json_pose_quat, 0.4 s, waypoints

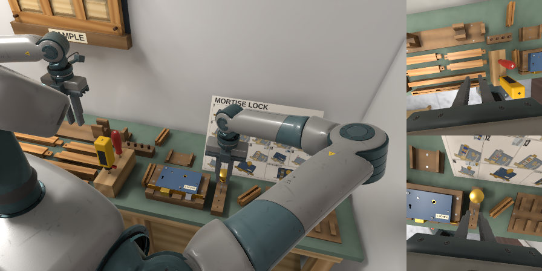R 560 -126 97, 0 0 -100, 28 -96 0, 24. L 426 386 231, -1 0 -100, 28 -96 0, 24. Base. Camera -41 -332 805, 69 34 -64, 47 -88 5
{"right": {"position": [0.560, -0.126, 0.097], "rotation": [0.001, 0.990, 0.141, 0.000], "gripper": 0.024}, "left": {"position": [0.426, 0.386, 0.231], "rotation": [0.001, 0.990, 0.141, -0.004], "gripper": 0.024}, "base": [0.000, 0.000, 0.000]}

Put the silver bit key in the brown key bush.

{"right": {"position": [0.559, -0.126, 0.066]}, "left": {"position": [0.426, 0.385, 0.231]}}
